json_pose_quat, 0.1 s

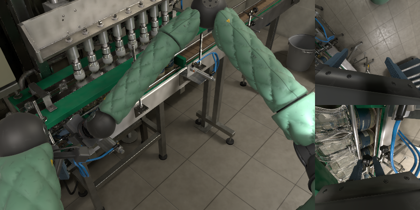R 873 -402 996, 74 -31 -60, -54 26 -80, 30. L 765 -58 1189, 0 0 -100, 0 100 0, 110. Camera 514 264 1770, 4 -72 -69, -100 0 -5
{"right": {"position": [0.873, -0.402, 0.996], "rotation": [0.253, -0.484, 0.753, -0.367], "gripper": 0.030}, "left": {"position": [0.765, -0.058, 1.189], "rotation": [0.001, 0.000, -1.000, -0.001], "gripper": 0.110}}

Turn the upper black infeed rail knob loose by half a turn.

{"right": {"position": [0.875, -0.404, 0.994], "rotation": [0.246, -0.483, 0.758, -0.361], "gripper": 0.040}, "left": {"position": [0.765, -0.057, 1.189], "rotation": [0.002, 0.000, -1.000, -0.001]}}
